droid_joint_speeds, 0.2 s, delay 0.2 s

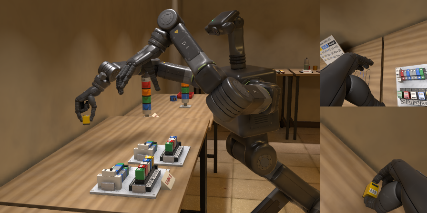R joints 112 36 -100 84 74 -63 66, 645 -163 164, 3 18 -98, 99 -17 0, 14, tips 16 24 124, 15 62 125, 7 44 63, -10 42 56, -22 41 51. L joints 104 45 -50 103 74 -112 48, 486 233 337, 0 0 -100, -100 0 0, 96, tips 15 12 123, 21 -106 124, 4 -106 125, -13 -107 122, -28 -104 102. Torso joints 222. Base. Camera 688 1307 502, -24 -95 -20, -97 25 -3

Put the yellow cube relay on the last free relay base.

[-0.14, 0.30, 0.33, 0.27, 0.75, 0.06, -1.48, 1.00, 0.000, 0.000, 0.000, 0.000, 0.000, 0.000, 0.000, 0.000, 0.000, 0.000, 0.000, 0.000, 0.000, 0.000, 0.000, 0.00, 0.00, 0.00, 0.00, 0.00, 0.00, 0.00, 0.00, 0.000, 0.000, 0.000, 0.000, 0.000, 0.000, 0.000, 0.000, 0.000, 0.000, 0.000, 0.000, 0.000, 0.000, 0.000, 0.000, 0.000, 0.000, 0.00]
